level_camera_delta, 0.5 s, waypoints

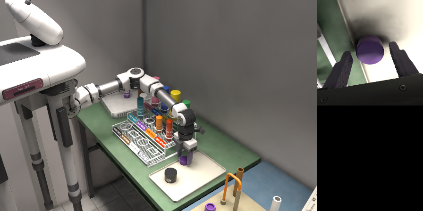R 127 925 1092, 1 100 -1, 59 -1 -81, 60. Base. Camera 958, 0 51 86, 100 -1 0

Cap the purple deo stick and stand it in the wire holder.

R500506500499500499469 B500500500
